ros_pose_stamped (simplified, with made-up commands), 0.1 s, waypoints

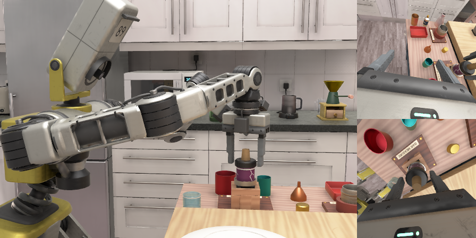R 489 67 131, 0 0 -100, 98 -21 0, 67. L 480 277 180, 79 -10 -61, -12 -99 0, 110. Base. Camera 600 -1003 397, -26 96 -15, 97 26 -1
right_pose: {position: {x: 0.4893, y: 0.0672, z: 0.1311}, orientation: {x: 0.779, y: 0.627, z: 0.000, w: 0.002}}
right_gripper: {position: 0.0668}
left_pose: {position: {x: 0.4801, y: 0.2771, z: 0.1796}, orientation: {x: 0.896, y: -0.053, z: 0.441, w: 0.027}}
left_gripper: {position: 0.1100}
base: {forward: 0.0000, left: 0.0000, turn_left: 0.000}

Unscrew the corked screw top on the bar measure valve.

right_pose: {position: {x: 0.4894, y: 0.0669, z: 0.1304}, orientation: {x: 0.911, y: 0.412, z: 0.000, w: 0.002}}
left_pose: {position: {x: 0.4796, y: 0.2769, z: 0.1794}, orientation: {x: 0.896, y: -0.054, z: 0.441, w: 0.027}}
base: {forward: -0.0006, left: 0.0000, turn_left: 0.000}
